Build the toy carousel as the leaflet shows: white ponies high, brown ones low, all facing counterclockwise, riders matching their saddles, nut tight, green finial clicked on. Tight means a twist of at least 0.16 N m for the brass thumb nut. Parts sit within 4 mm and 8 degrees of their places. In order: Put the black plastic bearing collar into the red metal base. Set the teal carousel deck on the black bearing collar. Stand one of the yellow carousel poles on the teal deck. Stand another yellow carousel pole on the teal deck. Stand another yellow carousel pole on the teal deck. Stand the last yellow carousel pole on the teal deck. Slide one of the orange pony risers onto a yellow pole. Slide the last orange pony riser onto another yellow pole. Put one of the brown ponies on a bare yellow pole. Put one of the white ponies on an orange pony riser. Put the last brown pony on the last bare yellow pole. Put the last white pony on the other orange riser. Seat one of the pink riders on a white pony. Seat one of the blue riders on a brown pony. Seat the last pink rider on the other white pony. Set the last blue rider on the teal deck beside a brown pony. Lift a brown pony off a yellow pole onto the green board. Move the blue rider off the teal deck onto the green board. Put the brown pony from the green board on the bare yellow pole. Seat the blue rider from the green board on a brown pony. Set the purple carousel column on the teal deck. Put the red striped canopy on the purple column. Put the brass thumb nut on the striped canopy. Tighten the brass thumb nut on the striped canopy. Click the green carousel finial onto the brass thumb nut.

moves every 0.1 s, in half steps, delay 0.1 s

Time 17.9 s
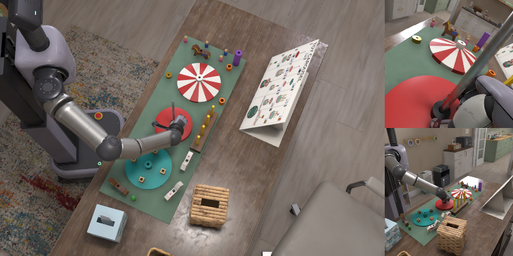C569 R494906410471593524563500577016t512518604i513558606m506537556r492535549e440825353

R500446492502498500500t500493500i500509500m500500502r500500502
R510420467502492500500t500489500i500513500m500500504r500499504
R516412433500488500500m500500505r500499504e472466468
R526428391500484500500m500500504r500499504e475478475
R528454359500482500500m500500503e481498483
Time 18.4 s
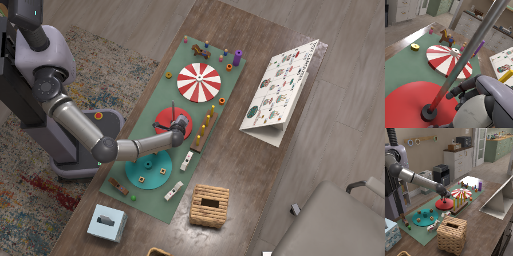C569 R496894404470593523560499580034t512508605i512571606m506536560r492534553e438820350

R509482340500480500500
R481498339500478500500
R432504356500478500500
R391508381500478500500
R363512410500480500500
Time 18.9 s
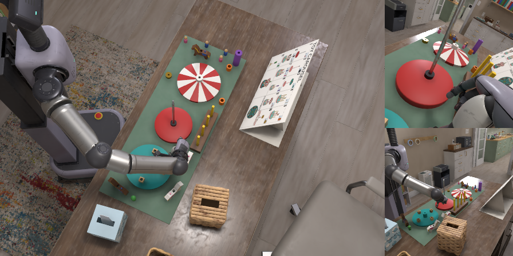C569 R494891374468593519549499587036t512506604i512572606m506536562r492534555e433821346

R358522434500480500500
R380540457500484500500
R411554473500486500500
R449548485
R474532494
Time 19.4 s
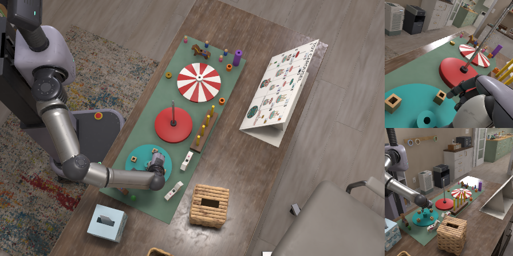C569 R470897362466593515539499592036t512506604i512572606m506536562r492534555e417820335

hold
R498506502
hold
hold
R502512502498500500500t500505500i500497500
R502524502
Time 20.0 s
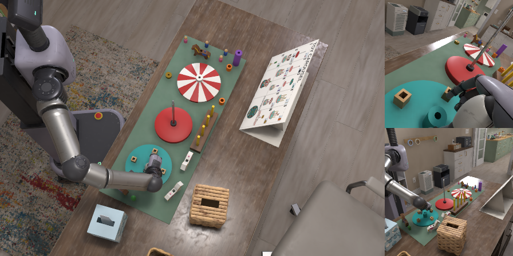C569 R468899362466593515538499593036t512506604i512572606m506536562r492534555e416820335

R502534502t500505500i500496500
R500536500t500504500i500496500
R500528500t500504500i500496500
R500522500t500504500i500495500
Rt500504500i500495500
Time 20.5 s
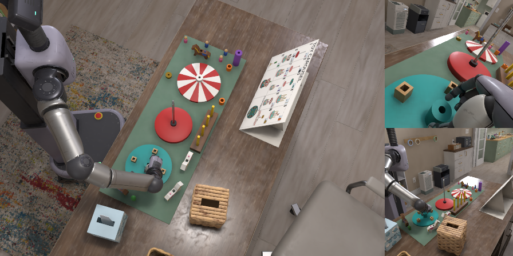C569 R468905362466593514537500593026t513513604i512566606m506536562r492534555e419822336

Rt500504500i500494500
Rt500504500i500494500
Rt500504500i500494500
Rt500504500i500498500
Rt500501500i500497499
Rt500507498i501489497m500500499r500500499
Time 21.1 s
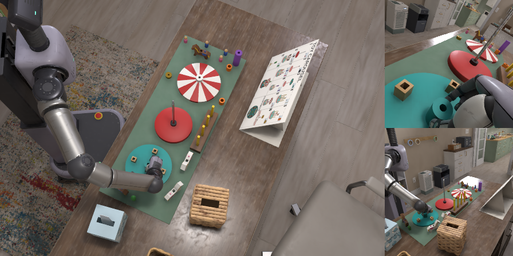C569 R469906362466593514538500593017t513518605i512559605m506536562r492534555e419822337

Rt501515496i502482495m500500497r500500498
Rt502520494i504478493
Rm500500497r500500498
Rm500500497r500500498
Rr500500498
R500496502i501480493m500500497r500500498
R500476502
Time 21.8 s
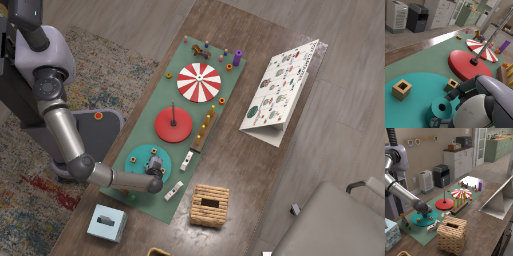C569 R468906362466593514538500593015t513519604i515558605m506537557r492534552e419822337

R500450500500494502500m500500497r500500498
R498424496500478500500
R497402490500460500500
R497386486500442500500m500501499r500501498
R495376480500432502500
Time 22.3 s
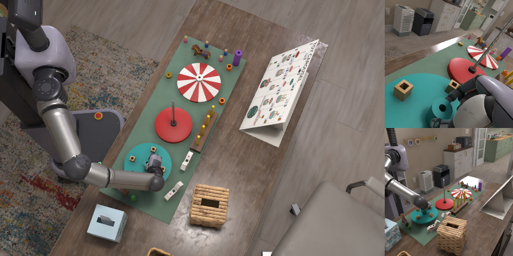C569 R468896361465593511529500596015t513519604i512557605m506537554r492534549e417819335

R495370476498426502500e514472505
R494366474498424502500
R492364473500422502500r500501499
R492366473500424502500
R491384477500434502500
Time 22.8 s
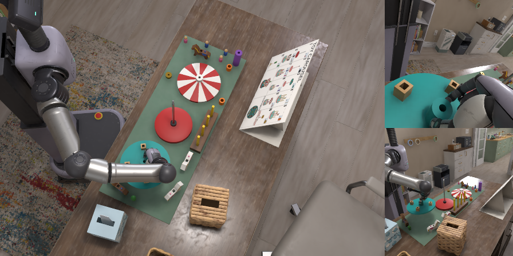C569 R467871356464593493482500598016t513519604i512557605m506537553r492535548e419814336

R493404482500444502500e517458513
R495420486500452502500e517434519
R495426486500456502500e516408527
R495416484500452500500e516378541
R491404479500446500500e513356559
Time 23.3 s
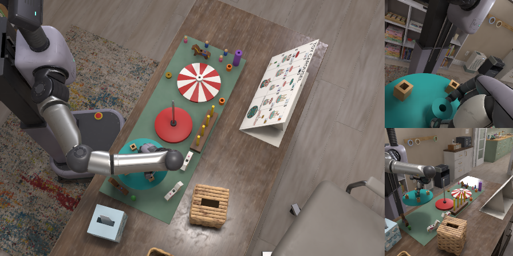C569 R466852351468593480446500584016t513519604i512557605m506537553r492536547e423804339

R489396475498438500500e508350575
R488392473498434500500e501356584
R487398475498436500500e493378584
R487408479498444502500e488400575
R489432485498460502500e489432555
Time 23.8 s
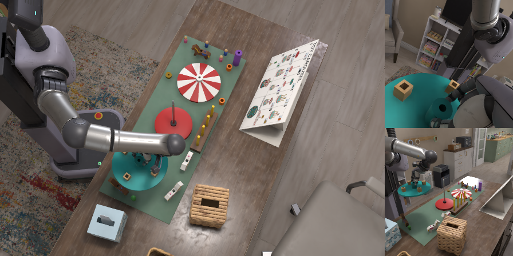C569 R465833346479593469417500556016t513519604i512557605m506537553r492536547e425778352

Re492460534
hold
R500496500500496500500
R500500502
hold
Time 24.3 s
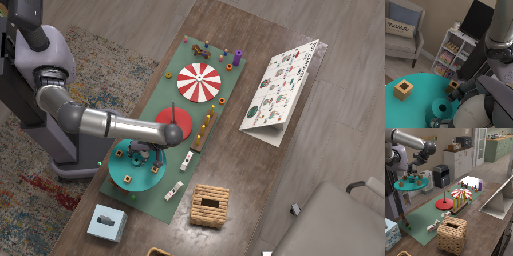C569 R464825344485593465408500540016t513519604i512557605m506537553r492536547e423770359

hold
B502503500
B506511500
B513522499
B519533499
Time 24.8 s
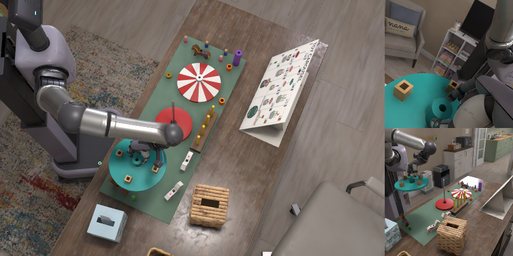C569 R465825345485593466408500540016t513519604i512557605m506537553r492536547e424770361

B525543499
B529550499
B532555498
B533558498
B534560498
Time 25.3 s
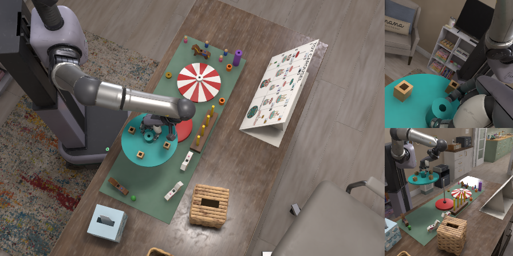C569 R475825369485593466408500540016t513519604i512557605m506537553r492536547e434770384

B534559499
B533556499
B530551499
B526545499
B521536499
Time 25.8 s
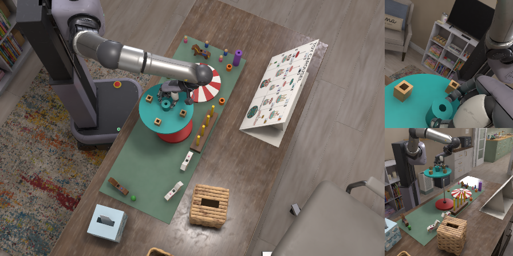C569 R489825399484593466409500541016t513519604i512557605m506537553r492536547e448770414

B515526499
B509515499
hold
hold
hold
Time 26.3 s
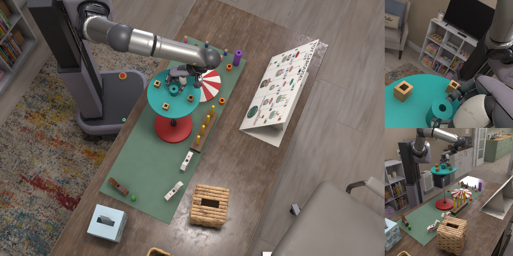C569 R495825412484593465409500541016t513519604i512557605m506537553r492536547e453770426

hold
hold
hold
hold
hold
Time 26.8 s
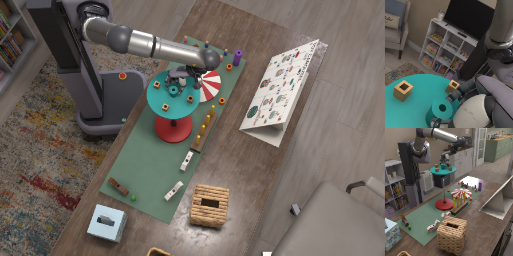C569 R494825411484593466409500541016t513519604i512557605m506537553r492536547e453770426

R496520502
R494540502
R494560502
R494564502
R496548502
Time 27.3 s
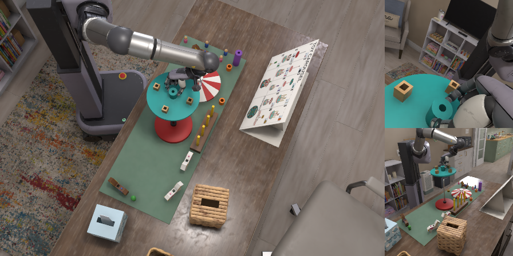C569 R494829411484593466409500541016t513519604i512557605m506537553r492536547e454771425

hold
R498510504500500498500
hold
hold
hold
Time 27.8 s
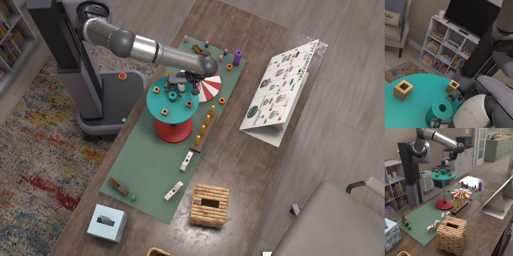C569 R493836411485593466409500541016t513519604i512557605m506537553r492536547e454773424

hold
hold
hold
hold
R498502504500500502500
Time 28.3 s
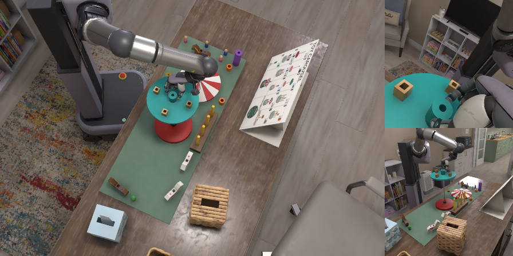C569 R493836411485593466409500541016t513519604i512557605m506537553r492536547e454773424

R498506506
R500510506
R500510506
R500512504
R498512504
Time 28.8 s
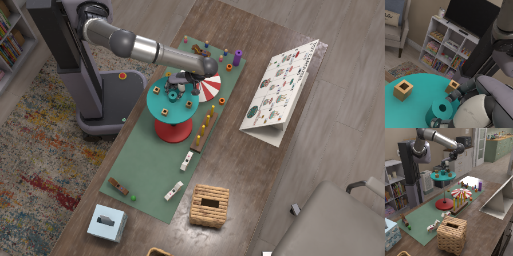C569 R494837411484593466409499541016t513519604i512557605m506537553r492536547e455773424

R498516502
R498522502
R498530502
R498536502
R498544504
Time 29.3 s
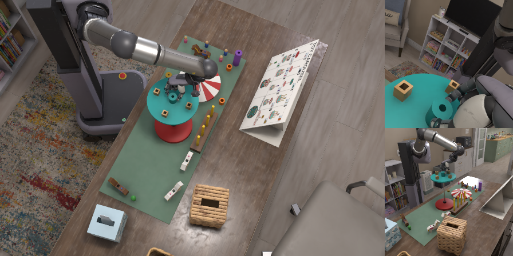C569 R493840411484593466409499541016t513519604i512557605m506537553r492536547e456774424

R498554504
R498562504
R500572502
R498580502
R498586502
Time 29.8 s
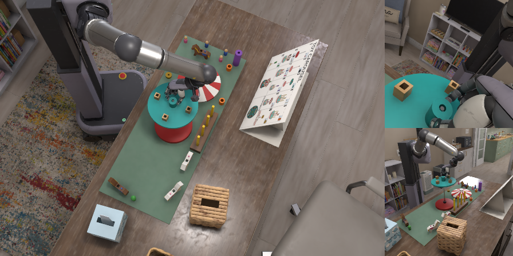C569 R493851411484593466409499541016t513519604i512557605m506537553r492536547e459778423

R498592502
R498594502
R498596502
R498596504
R498592504
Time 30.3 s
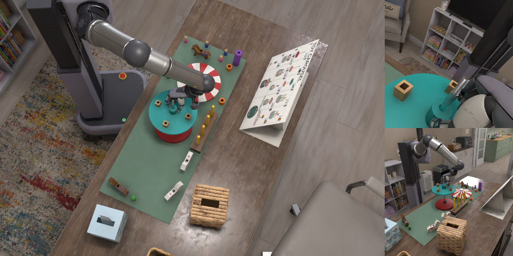C569 R493869411484593466409499541016t513519604i512557605m506537553r492536547e465787423

R498588504
R498580502
R498572502
R498562502
R498554502
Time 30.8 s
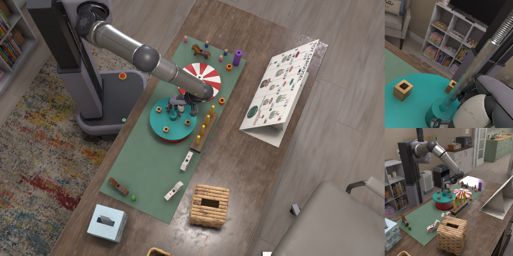C569 R493886411484593466409499541016t513519604i512557605m506537553r492536547e471797424

R498546502
R498538502
R498528502
R498520502
R498512502
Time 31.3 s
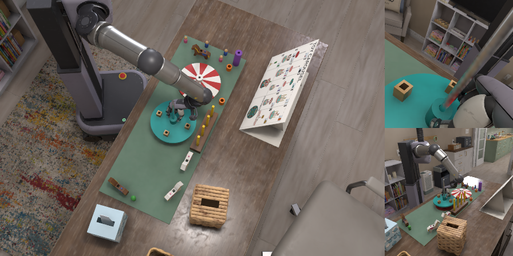C569 R493895411484593466409499541016t513518604i512557605m506537553r492536547e474803426

hold
hold
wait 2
Rt501511498i502490498
R498498502t500501500i500500501
Rt500498500i500501500
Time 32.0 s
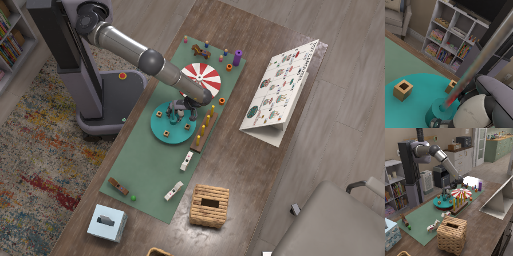C569 R493896411484593466409499541016t513518604i513557605m506537553r492536547e474804426

R498492502t500497500i500502500
R500478502500502500500t500497500i500503499
R500462502500508500500t500495500i500507500m500499502r500499502
R502456500500528498500t500496500m500500505r500499504
R504456498502552498500t500498500m500499506r500499504
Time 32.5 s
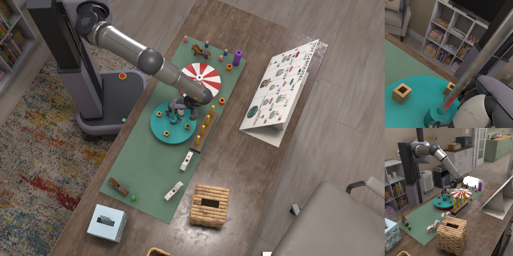C569 R493893411484593466409499542023t512514604i513562605m506537553r492535547e473802425

R508460496504576496500m500499506r500499505
R512460495506590496500t500501500m500500505r500499505
R516460495504596494500
R522460493504598492500
R528460494502598492500
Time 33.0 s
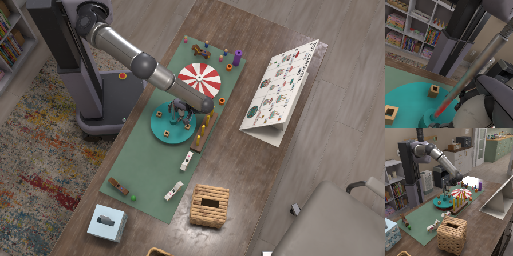C569 R495885411473594479438500578026t512512604i513566606m506536562r492533555e468801419

R535462492502598492500
R539468490502600492500
R541472488500600492500
R545478489501600490500
R545480489498598492500e434486462
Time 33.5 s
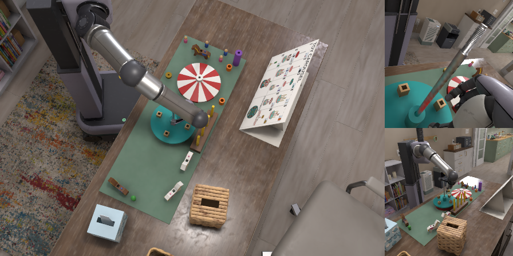C569 R501878410471596500500500600026t512513604i513566606m506537562r492533555e459801412

R547484491496598492500
R547486489496598492500
R547488487494600492500
R545490483494600492500
R541488476494600494500
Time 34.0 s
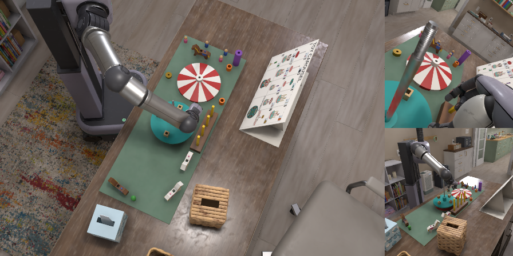C569 R511874408481597514562501578026t512513604i513566606m506537562r492533555e447797405

R536488470492600494500
R528486462492600496500
R521486457490600497500
R513486453490600497500
R509486450490598499500
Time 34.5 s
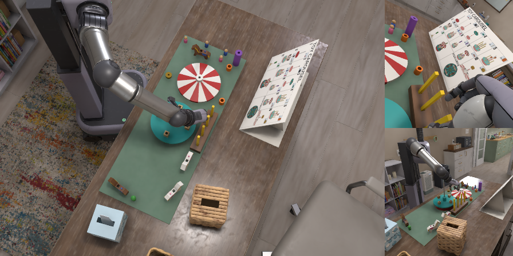C569 R518872402495598518598501522026t512513604i513566606m506537562r492533555e441788406

R503488450490598499500
R499488450490598501500
R495490452490600501500
R493488453492600504500
R490490457492600506500
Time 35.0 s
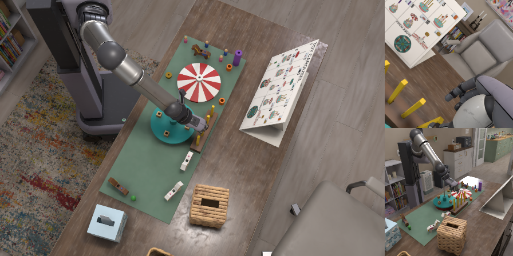C569 R519869392505599512590500457026t512513604i513566606m506537562r492533555e447775417

R490492459494600506500
R490494461494598508500
R492492465494598506500
R496492470494598506500
R499492476496598506500
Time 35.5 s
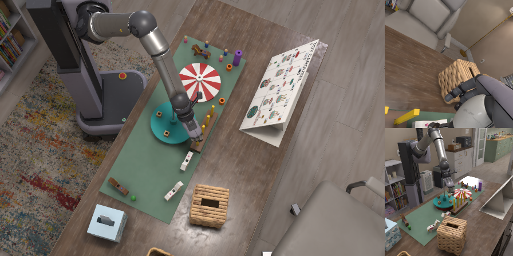C569 R516867382505600504543501410026t512513604i513566606m506537562r492533555e472775446

R501494480498598508500
R497494480498596508500
R493496480498588508500
R489496479498574506500
R491496485498550504500
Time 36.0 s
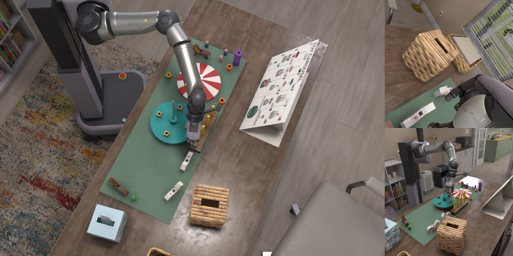C569 R516866377502600500480501402026t512513604i513566606m506537562r492533555e488804466

R492498492
hold
hold
hold
hold
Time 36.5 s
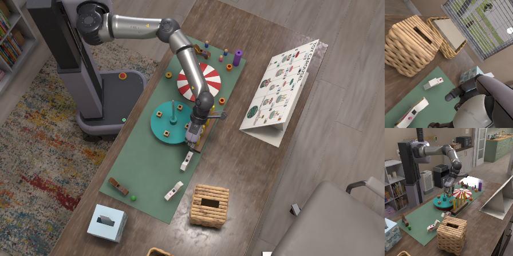C569 R515866375500600499459499409026t512513604i513566606m506537562r492533555e488809462

B502504500
B508514500
R500498504500500500500 B515525499
B517529499
B513523499
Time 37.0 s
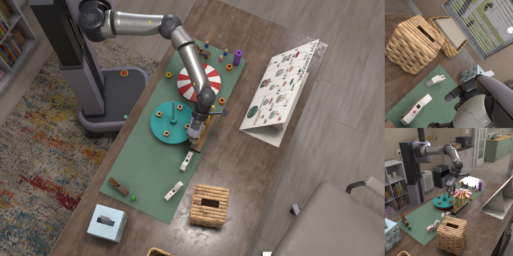C569 R518866381500600500459500409026t512513604i513566606m506537562r492533555e491809468

hold
hold
hold
hold
hold
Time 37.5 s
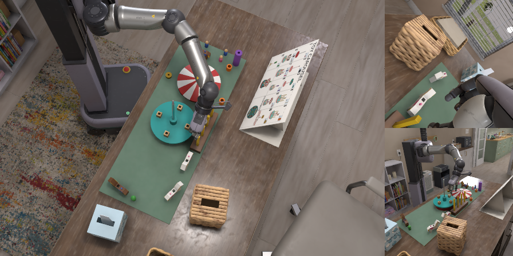C569 R519866384500600500459500409026t512513604i513566606m506537562r492533555e493809473

hold
hold
hold
hold
hold
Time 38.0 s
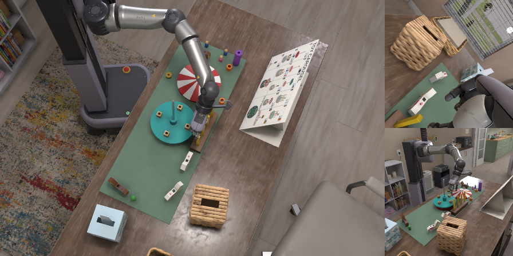C569 R520866385500600499459499409026t512513604i513566606m506537562r492533555e493809473

hold
R498518504
R500538504
R500556504
R500562502
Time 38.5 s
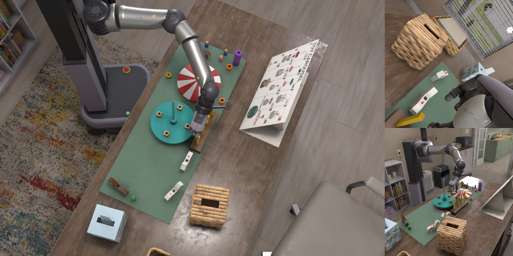C569 R520868386500600499459499409026t512513604i513566606m506537562r492533555e493810473

R498548502502500498500
hold
hold
R498502502500500500500
hold
